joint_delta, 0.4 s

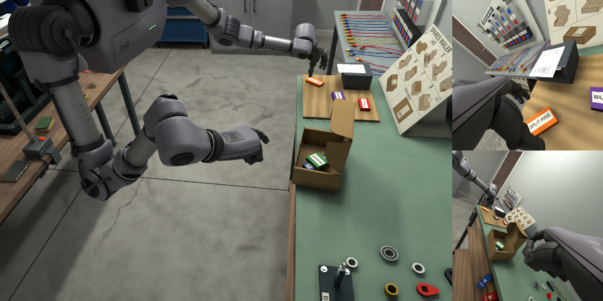R joints 6 10 136 53 -93 -27, 437 -145 1136, 19 29 -94, 51 79 34, 0, tips 33 78 94, 26 110 121, 5 40 64, -11 38 59, -27 37 54. L joints 12 41 58 8 -55 61, 435 717 923, 0 1 -100, -38 -93 -1, 77, tips 15 -1 124, 25 -93 126, 5 -93 125, -11 -40 66, -27 -38 59. Torso joints 597. Base. Camera 636 -651 1660, -33 66 -67, 91 41 -5

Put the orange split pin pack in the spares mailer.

R501502500501501501500t500500500i500500500m500500500r500500500l500500500 L519484461493526481501t500500500i500500500m500500500r500500500l500499500 B500500500
